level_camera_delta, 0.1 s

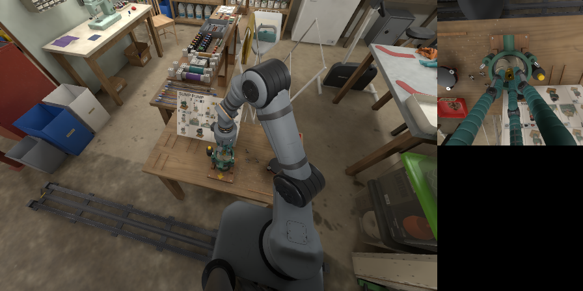R 29 727 430, 0 100 0, -90 0 -44, 24. Base. Head 15 57. Camera 915, 0 84 54, 100 0 0

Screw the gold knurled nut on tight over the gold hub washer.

R500501500500560499476 B500500500
